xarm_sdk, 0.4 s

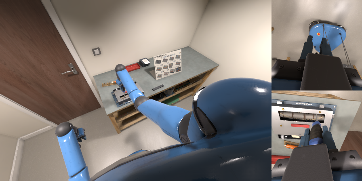R 659 -191 1065, 0 0 -100, -27 96 0, 30. L 411 231 1003, 1 0 -100, 0 -100 0, 22. Base. Head -27 52. Camera 97 -34 1763, 55 -28 -79, -45 -89 0
right.set_servo_cartesian([659.2, -191.3, 1065.0, -180.0, 0.0, -164.4])
right.set_gripper_position(269)
left.set_servo_cartesian([410.9, 230.6, 1003.2, 179.9, -0.4, -0.1])
left.set_gripper_position(197)
base.move(0.0, 0.0, 0.0)
head.move(-27.0, 51.9)

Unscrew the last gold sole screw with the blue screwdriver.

right.set_servo_cartesian([655.9, -178.1, 1054.7, -180.0, 0.0, -164.3])
right.set_gripper_position(1)
left.set_servo_cartesian([410.9, 230.5, 1003.2, 179.9, -0.3, -0.1])
base.move(0.2, 0.0, 0.0)
